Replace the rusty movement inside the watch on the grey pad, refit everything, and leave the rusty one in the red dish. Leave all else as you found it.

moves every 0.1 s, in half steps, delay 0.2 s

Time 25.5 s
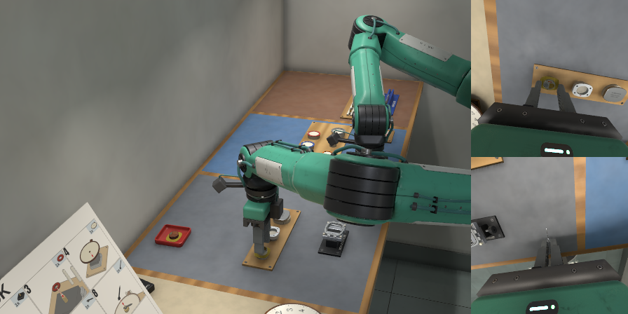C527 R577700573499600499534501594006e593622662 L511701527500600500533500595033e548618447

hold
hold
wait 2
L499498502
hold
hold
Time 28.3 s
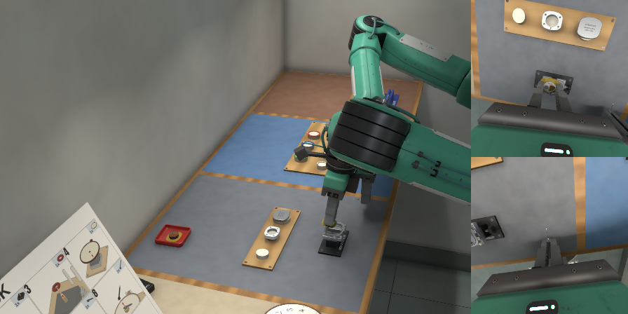C527 R577700573499600499534501594006e593622662 L552692541484599494532510594024e551601460

L503500499
hold
hold
L502502501
L500506500499498502500
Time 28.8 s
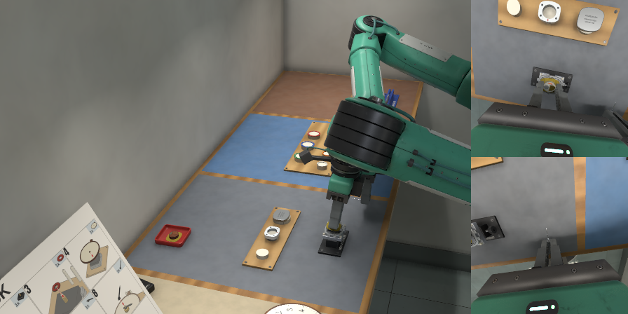C527 R577700573499600499534501594006e593622662 L552694541485599494532510594024e551601461

L502506501
L504504500501500498500
L506502501
L508500502502500497500
L508502502503500495500
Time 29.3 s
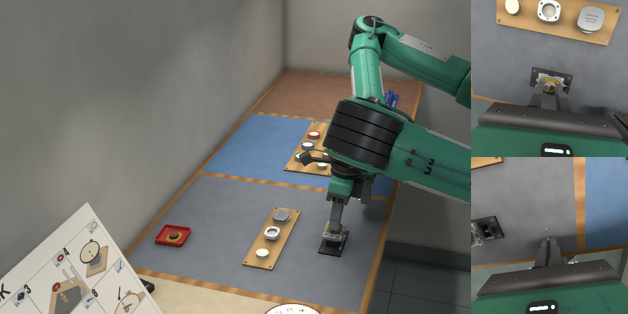C527 R577700573499600499534501594006e593622662 L552696541485599495531510595024e550602461

L503502502503500490500
L503502502505500487500
L502502501506500485500
L501502503505500487500
L499502502504500489500
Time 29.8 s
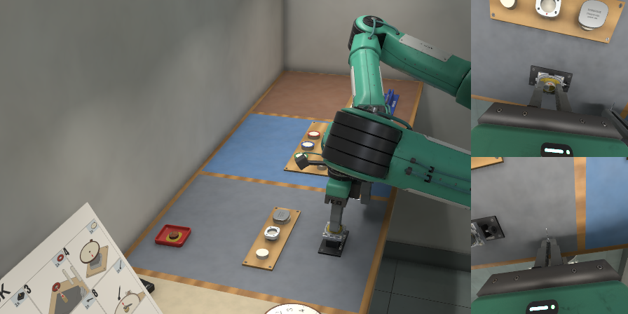C527 R577700573499600499534501594006e593622662 L553697541494600498532504595024e549606457

L499502502504500493500
hold
L502500501500500500500
hold
L502498501500500500530
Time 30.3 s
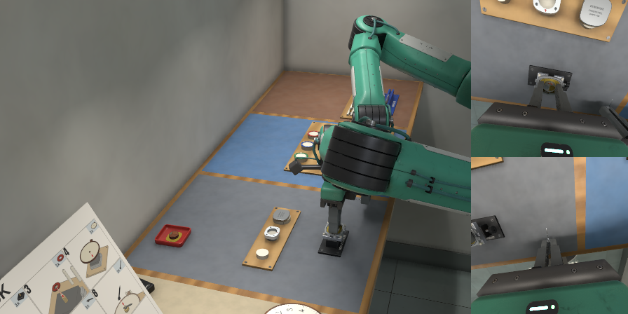C527 R577700573499600499534501594006e593622662 L553697541500600500532500595024e549608455

hold
hold
hold
hold
L500488500
L495476502e506486501
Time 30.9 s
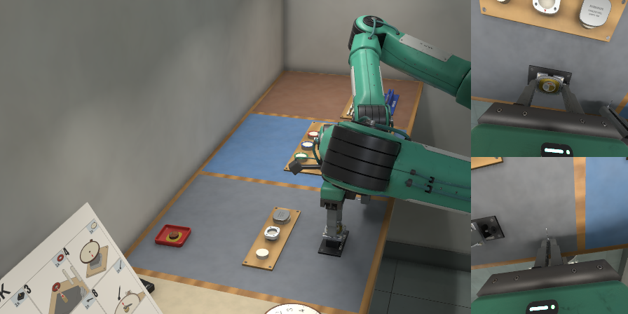C527 R577700573499600499534501594006e593622662 L553697541500600500532500595054e549608455

L468472505
L438478508
L412492512
L400502514e485520519
L395510514501502503500
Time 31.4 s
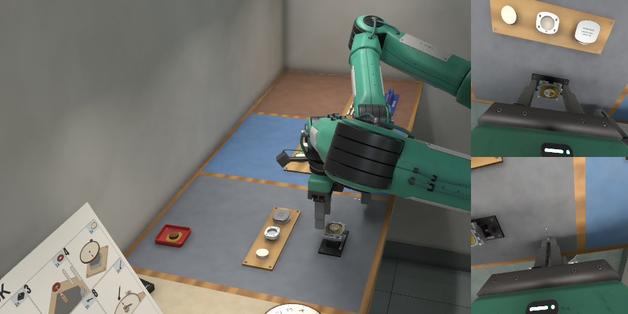C527 R577700573499600499534501594006e593622662 L541692542501600500532500595054e549608455

L401514513
L423528509
L446540506
L473536503e487520518
L493524501
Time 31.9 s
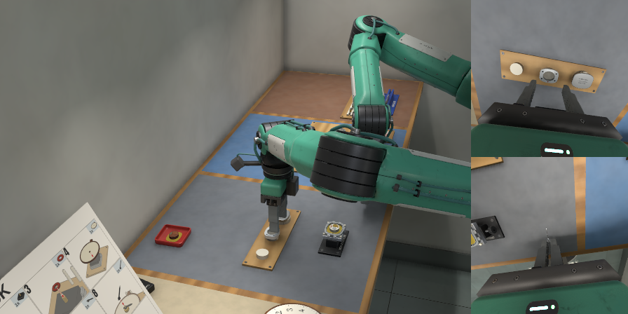C527 R577700573499600499534501594006e593622662 L518698545500600500533500594054e544616460

L504510500
hold
L502498501
hold
L502498501500500500480
hold
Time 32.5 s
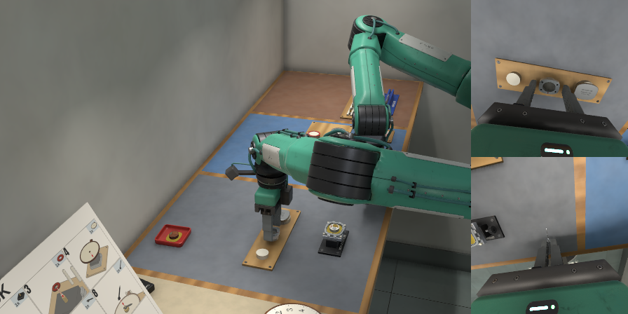C527 R577700573499600499534501594006e593622662 L517702545500600500533500595054e543617462

hold
hold
L503496499
L501486498
L505472498500500500490
L522456498498500503500
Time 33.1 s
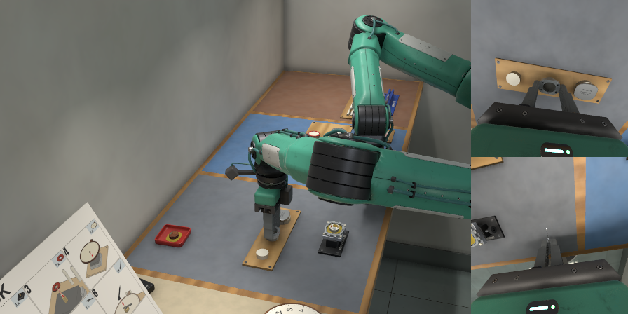C527 R577700573499600499534501594006e593622662 L517701545500600500533500594041e543617461

L544450495499500506500
L571460492497500510500e521458487
L591476490496500511500e522458494
L601484488495500513500e521460500
L603488489496500511500e519462504
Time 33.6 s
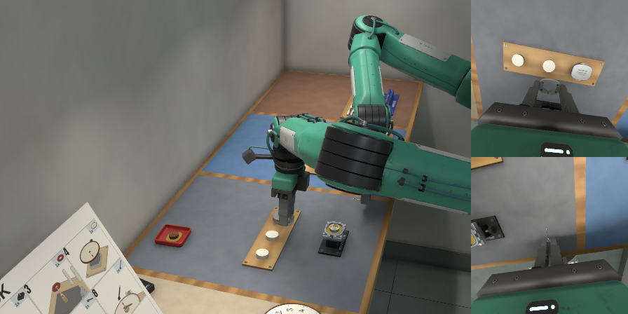C527 R577700573499600499534501594006e593622662 L530692544493600498533504594041e548607458

L595496490496500511500
L584504490495500509500
L557514493497500505500
L530520496
L513516498
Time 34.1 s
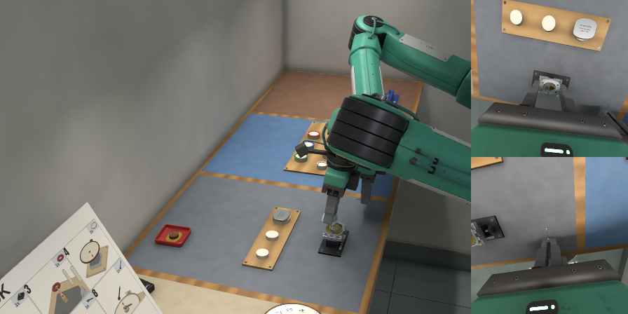C527 R577700573499600499534501594006e593622662 L552692541483598495532511594041e552600461

L503504499500500500500
hold
hold
L502502501
L500506500499500502500
L497504498
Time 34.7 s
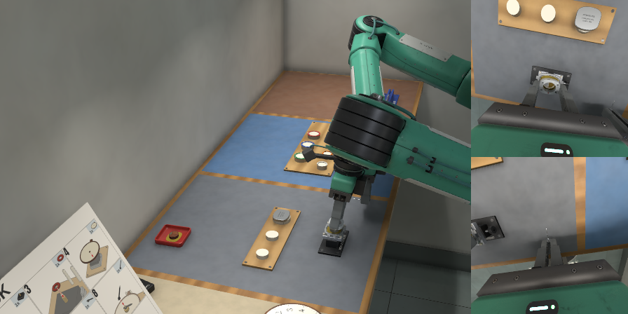C527 R577700573499600499534501594006e593622662 L553694541483598495532511594041e551601462

L495500497
L495500497
L499502497501500498500
L500504500502500497500
L500504500502500497500
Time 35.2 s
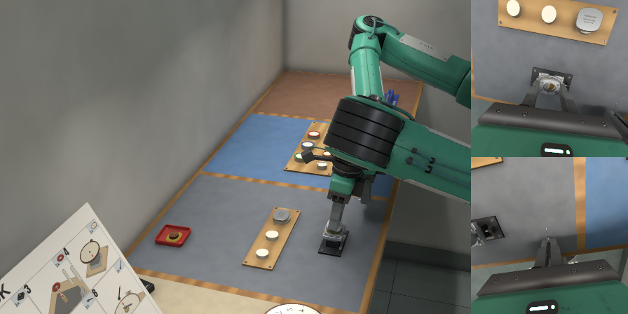C527 R577700573499600499534501594006e593622662 L552695541483598494532511594041e550602461

L503502502502500497500
L505500503
L506502501503500495500
L506502501503500490500
L503502502504500489500
